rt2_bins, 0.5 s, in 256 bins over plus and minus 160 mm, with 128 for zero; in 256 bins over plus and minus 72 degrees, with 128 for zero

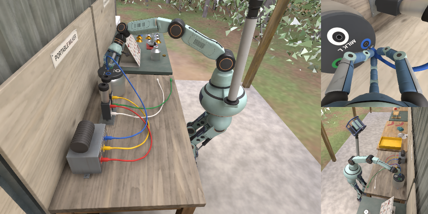R 721 166 1044, 23 62 -75, 47 61 64, 10, tips 0 -9 144, 14 7 146, -13 5 145. Base. Camera 215 1187 1607, 10 -77 -63, -98 -20 8

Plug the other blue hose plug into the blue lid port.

0 128 128 129 128 128 128 255 128 128 128 128 128 128 128 128 128 128 128 128
